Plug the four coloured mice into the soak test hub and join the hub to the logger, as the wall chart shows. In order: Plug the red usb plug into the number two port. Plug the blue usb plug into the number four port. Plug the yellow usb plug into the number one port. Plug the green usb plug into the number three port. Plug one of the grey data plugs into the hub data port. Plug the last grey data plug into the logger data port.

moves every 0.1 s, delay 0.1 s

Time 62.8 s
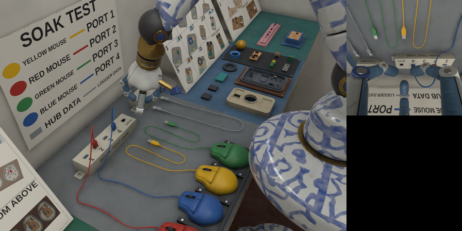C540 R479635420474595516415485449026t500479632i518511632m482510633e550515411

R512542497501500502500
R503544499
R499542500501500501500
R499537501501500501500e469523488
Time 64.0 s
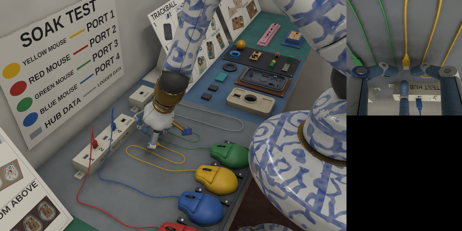C540 R483663419472595517415484449026t500479632i518511632m482510633e532528407

R501502498500499500500
R502503497
R502504497500499501500
R501505498500499501500
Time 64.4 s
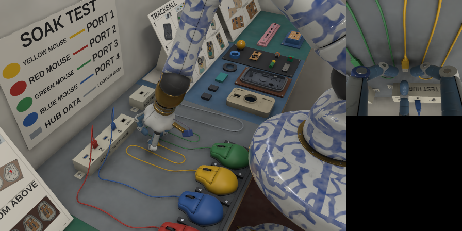C540 R483664418472595516416484449026t500479632i518511632m482510633e532529408

R500506499
R500506499
R500505500
R501505500
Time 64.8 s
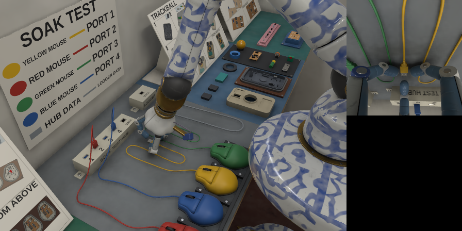C540 R483666417471594516416483448026t500479632i518511632m482510633e532531412

R501504500
R500500500
Ri501499501
Rt500499501i501499501
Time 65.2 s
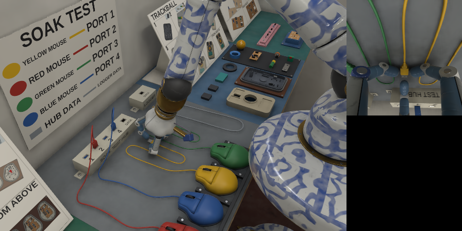C540 R484667417471594516416483448026t500479633i518511632m482510633e531532413

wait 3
Rt500501500i500499501m501499500
Rt500505500i496497500m504497500
hold
Rt500505500i496497500m505498500
Rt500500499i499499499m501500499
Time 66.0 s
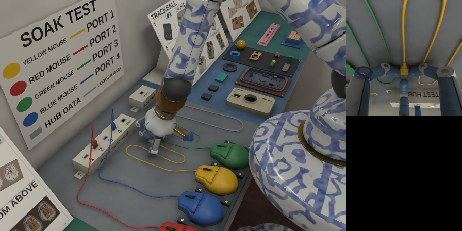C540 R484667417471594516416483448018t500483633i515509633m485508633e531532413

Rt500502499i496498498m504498498
Rt500503498i495497497m504497497
hold
hold
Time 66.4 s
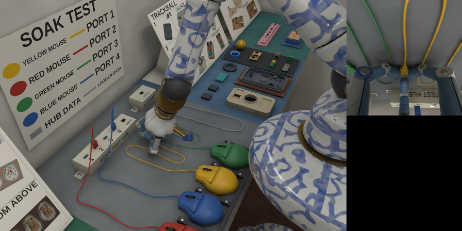C540 R484667417471594516416483448014t500484632i513509632m489506631e531532413

R500499500m502499499
Ri496496498
R500492501t500504498m501500500
R499482502
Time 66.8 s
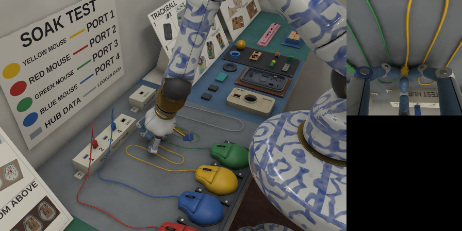C540 R484667417471594516416483448012t500484632i512509632m491505630e531532413

R496479505
R491483510
R488486514500501500500
R483487517501501501500e495497481
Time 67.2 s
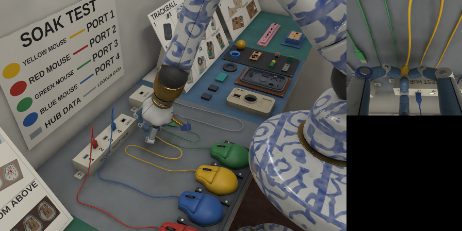C540 R480658422471594516416483448012t500484632i512510633m491505630e532525402

R477489521503501503500e500502506
R478497521503501504500e492507498
R483500515503501505500e478511459
R486500506503500505500e473514440
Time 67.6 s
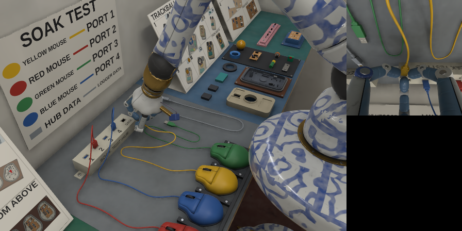C540 R472657429466592520416480449012t500484632i512510633m491505630e528528396

R488499503503500505500
R494503503503500504500
R498503501502500503500
R499501500502500502500
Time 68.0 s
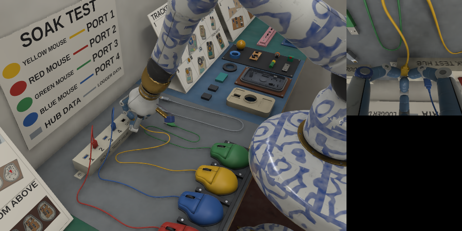C540 R469658430461589523418477448012t500484632i512510633m491505630e521533381

R500500501
hold
hold
hold
R501501500t500502499i499498499
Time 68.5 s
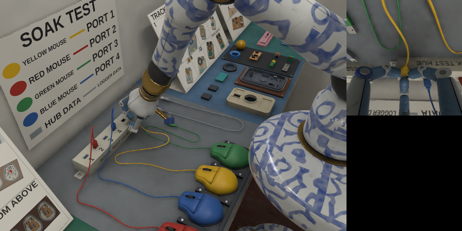C540 R469658431460589524418477448012t500484632i512510633m491505630e520534379

R501503500t500499500i501500500
R500504500m499501500
R500504499t500498500i502501500m498501500
R500503499t500498500
